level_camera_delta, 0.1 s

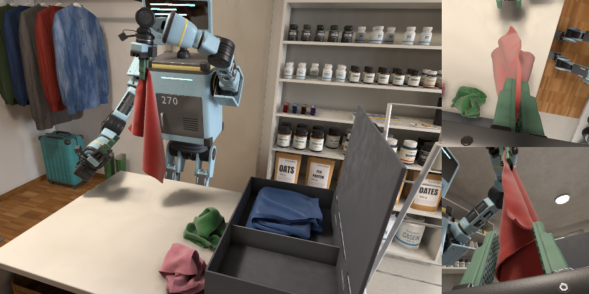R -431 406 1139, 68 -73 -3, -6 -1 -100, 40. L -295 140 1139, -11 99 3, 31 0 95, 3. Base. Camera 1467, 1 35 94, 100 -4 0

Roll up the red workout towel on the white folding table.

R503500501499503497500 L500500500500500500498 B500500500
